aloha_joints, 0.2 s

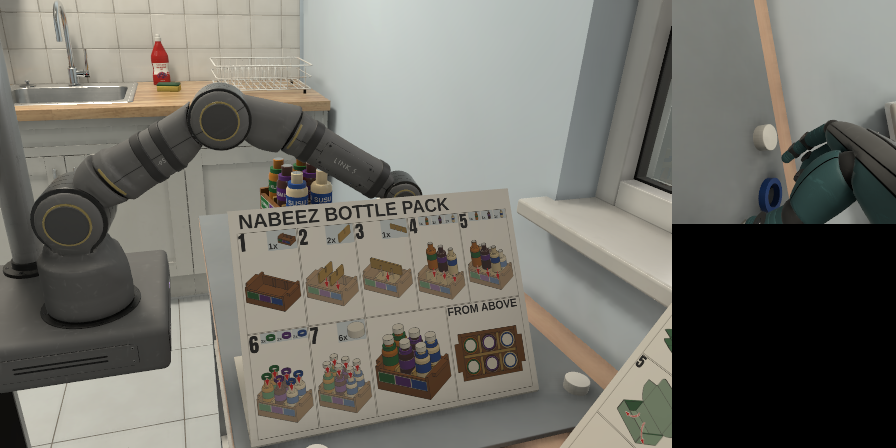R joints 5 50 -2 71 5 15 -41, 686 -75 62, 16 -38 -91, 92 39 0, 40, tips 13 3 105, 13 75 105, 5 36 63. Torso joints 487. Base. Camera 219 -835 540, 26 88 -39, 96 -28 2
[0.085, 0.873, -0.036, 1.244, 0.079, 0.266, -0.709, 0.50, 0.013, 0.003, 0.105, 0.013, 0.075, 0.105, 0.005, 0.036, 0.063, 0.487, 0.000, 0.000, 0.000]

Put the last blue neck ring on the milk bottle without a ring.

[0.127, 1.036, -0.038, 0.958, 0.135, 0.386, -0.782, 0.50, 0.013, 0.004, 0.104, 0.013, 0.075, 0.105, 0.006, 0.036, 0.063, 0.486, 0.000, 0.000, 0.000]
